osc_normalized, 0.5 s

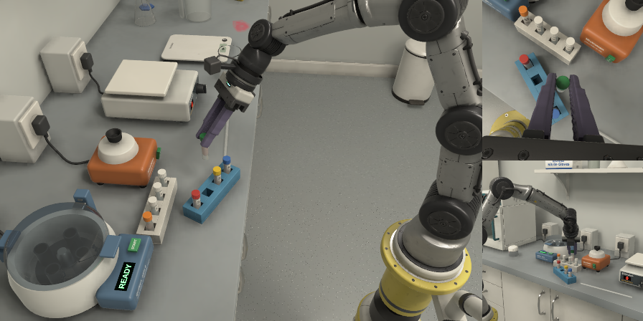R 472 -128 140, 50 29 -81, 50 -87 0, 17. Camera 336 517 693, 7 -72 -69, -100 -9 0

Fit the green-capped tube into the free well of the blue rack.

[-0.057, 0.317, -0.136, 0.000, 0.000, 0.000, 0.67]
